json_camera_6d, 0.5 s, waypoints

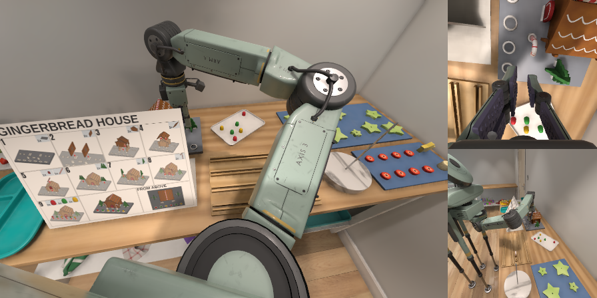R -144 -100 557, -2 63 78, -26 -75 60, 15. Base. Head 13 50. Camera 1343, 0 -64 -77
{"arm": {"position": [-0.144, -0.100, 0.557], "rotation": [-0.965, 0.190, -0.180, -0.261, -0.755, 0.602], "gripper": 0.015}, "base": [0.000, 0.000, 0.000], "head": [0.220, 0.872]}

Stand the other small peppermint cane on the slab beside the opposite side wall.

{"arm": {"position": [-0.014, -0.070, 0.516], "rotation": [-0.668, 0.570, -0.479, -0.744, -0.526, 0.412], "gripper": 0.042}, "base": [0.000, 0.000, 0.000], "head": [0.219, 0.872]}
